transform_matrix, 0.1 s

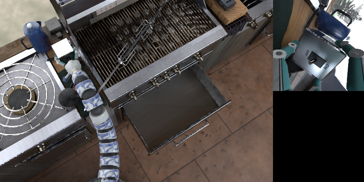R 892 372 1038, 68 67 -30, 20 22 95, 109, tips 0 -67 148, 54 26 147, -55 26 148. Camera 334 -166 2313, 32 7 -94, 23 -97 1
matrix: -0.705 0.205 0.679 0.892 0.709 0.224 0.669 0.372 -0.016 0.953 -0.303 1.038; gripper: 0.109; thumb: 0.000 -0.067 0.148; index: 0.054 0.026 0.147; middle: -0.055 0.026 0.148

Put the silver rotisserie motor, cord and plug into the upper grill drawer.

matrix: -0.704 0.174 0.688 0.892 0.710 0.207 0.673 0.372 -0.025 0.963 -0.270 1.063; gripper: 0.094; thumb: 0.000 -0.033 0.147; index: 0.005 0.006 0.136; middle: -0.006 0.006 0.137
